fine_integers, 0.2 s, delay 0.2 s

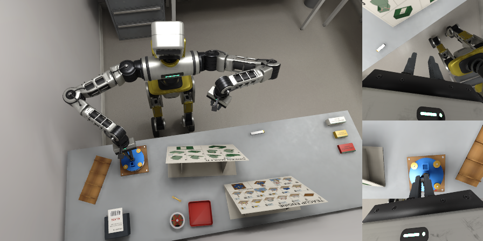R 440 -295 152, 34 5 -94, 16 -99 0, 9. L 289 201 328, 0 0 -100, -71 -70 0, 31. Base. Camera 725 -71 1329, -36 7 -93, 16 99 2
43972,-29455,15187,-30558,-2411,-5493,871,28945,20099,32774,-28973,12137,-30,3090,0,0,0

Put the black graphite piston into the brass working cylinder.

43668,-30029,12975,-30901,-165,-5555,0,28967,20107,32766,-28969,12138,-32,3090,0,3,4
